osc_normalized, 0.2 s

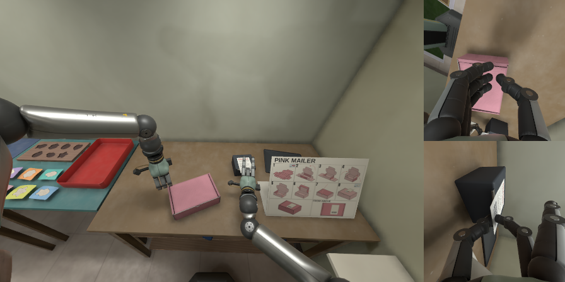R 616 -197 78, 94 -20 -28, 29 2 96, 0, tips 0 -7 145, 23 90 139, 0 7 146, -23 90 139. L 500 218 153, -10 -3 -99, 92 37 -11, 5, tips 0 12 145, 23 -11 147, 0 -10 146, -23 -11 147. Base. Head 0 41. Camera 139 0 732, 75 0 -66, 0 -100 0

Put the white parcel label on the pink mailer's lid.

[-0.025, -0.006, 0.021, 0.000, 0.000, 0.000, 1.00, 0.000, 0.000, 0.000, 0.000, -0.007, 0.005, 0.000, 0.000, 0.000, 0.000, -0.026, 0.014, 0.002, 0.000, -0.001, 0.000, 0.000, 0.000, 0.92, 0.000, 0.000, 0.000, 0.000, 0.000, 0.000, 0.000, 0.000, 0.000, 0.000, 0.000, 0.000, 0.000, 0.000, 0.000, 0.000, 0.000]
